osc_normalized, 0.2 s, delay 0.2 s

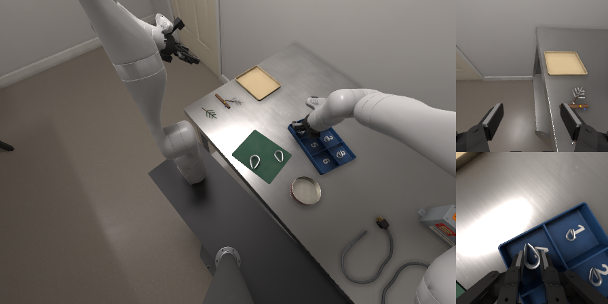R 495 144 36, 26 25 -93, 71 -71 0, 25. L 340 657 167, 72 -13 -68, -12 -99 6, 85. Camera -14 45 685, 29 32 -90, 74 -68 0

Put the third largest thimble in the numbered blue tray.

[0.000, 0.000, 0.000, 0.000, 0.000, 0.000, 0.18, 0.000, 0.000, 0.000, 0.000, 0.000, 0.000, -1.00]
